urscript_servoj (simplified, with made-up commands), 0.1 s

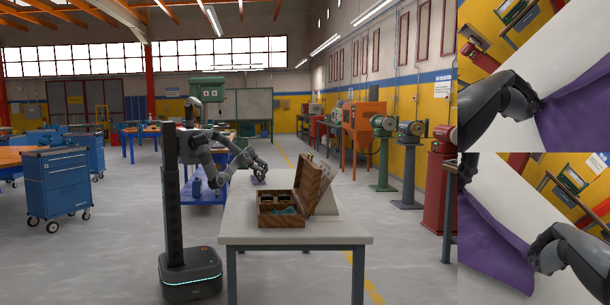R joints 13 13 -35 109 -15 -88 55, 549 -105 833, 7 -1 -100, 96 -28 7, 0, tips 18 44 121, 25 58 124, 6 53 122, -14 43 56. L joints 74 54 -96 95 45 -33 62, 664 103 833, 4 -1 -100, -92 39 -4, 0, tips 17 -48 120, 24 -55 124, 6 -53 123, -14 -43 56. Torso joints 621. Base. Camera -395 -2453 1429, 28 95 -15, 96 -29 -3
right: servoj([0.2279, 0.2313, -0.6155, 1.9099, -0.2602, -1.5356, 0.9589])
right: rq_move(255)
right: set_thumb([0.018, 0.044, 0.121])
right: set_index([0.025, 0.058, 0.124])
right: set_middle([0.006, 0.053, 0.122])
right: set_ring([-0.014, 0.043, 0.056])
left: servoj([1.2948, 0.9447, -1.6793, 1.6513, 0.7909, -0.5799, 1.0817])
left: rq_move(255)
left: set_thumb([0.017, -0.048, 0.120])
left: set_index([0.024, -0.055, 0.124])
left: set_middle([0.006, -0.053, 0.123])
left: set_ring([-0.014, -0.043, 0.056])
set_torso([0.621])
set_base([0.000, 0.000, 0.0000])

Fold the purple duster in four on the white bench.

right: servoj([0.2247, 0.2293, -0.6151, 1.9103, -0.2571, -1.5379, 0.9583])
right: set_thumb([0.020, 0.061, 0.113])
right: set_index([0.024, 0.046, 0.119])
right: set_middle([0.006, 0.047, 0.119])
right: set_ring([-0.013, 0.042, 0.057])
left: servoj([1.2964, 0.9432, -1.6808, 1.6489, 0.8042, -0.5766, 1.0756])
left: set_thumb([0.020, -0.062, 0.113])
left: set_index([0.023, -0.045, 0.120])
left: set_middle([0.006, -0.046, 0.119])
left: set_ring([-0.013, -0.042, 0.057])
set_base([0.000, 0.000, -0.0003])
